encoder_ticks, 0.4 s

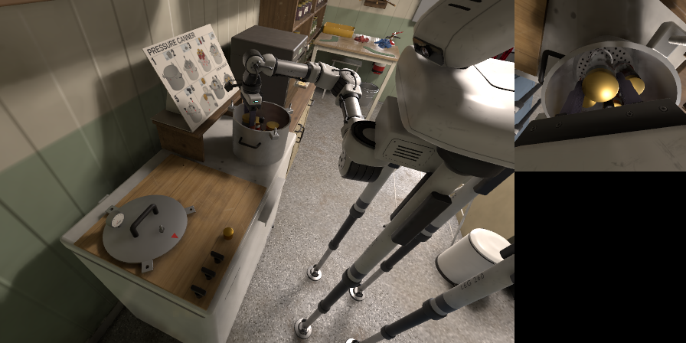R joints 77 103 -76 108 -73 98 -7, 666 -168 1020, 0 0 -100, 65 -76 0, 56. Torso joints 611. Base. Camera 380 608 1528, 20 -69 -69, -93 -36 9
2928,3220,1178,3272,1213,3168,1963,56,611,0,0,2048

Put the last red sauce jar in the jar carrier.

2932,3195,1146,3293,1181,3141,1968,46,611,0,0,2048
